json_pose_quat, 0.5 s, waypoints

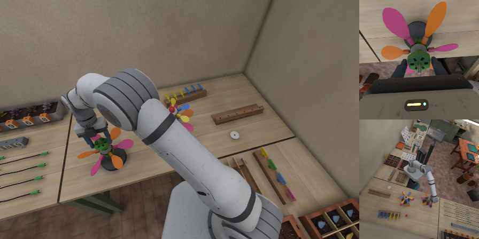R 254 573 178, -23 -13 -96, 48 -88 1, 65. Base. Head 11 53. Camera -4 165 801, 59 12 -80, 20 -98 0
{"arm": {"position": [0.254, 0.573, 0.178], "rotation": [0.036, 0.961, 0.245, -0.128], "gripper": 0.065}, "base": [0.000, 0.000, 0.000], "head": [0.199, 0.930]}

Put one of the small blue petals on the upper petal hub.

{"arm": {"position": [0.270, 0.566, 0.215], "rotation": [0.032, 0.961, 0.245, -0.124], "gripper": 0.026}}
